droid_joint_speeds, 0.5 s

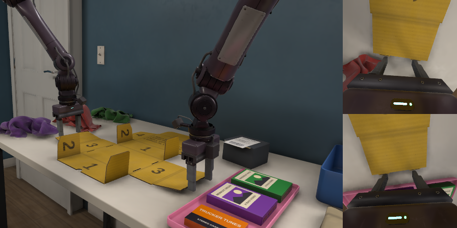R joints 59 41 -117 85 -38 -23 42, 379 -232 23, 7 -2 -100, 100 -4 7, 68. L joints 57 59 -116 79 -30 -10 23, 376 402 24, 8 2 -100, -100 -4 -8, 68. Torso joints 945. Base. Camera -201 -568 330, 78 60 -19, 62 -78 6

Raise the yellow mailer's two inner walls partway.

[0.07, 0.02, 0.05, 0.10, -0.17, 0.01, 0.07, 0.38, 0.12, 0.05, -0.02, 0.13, -0.15, -0.02, 0.05, 0.38, 0.000, 0.000, 0.000, 0.000]
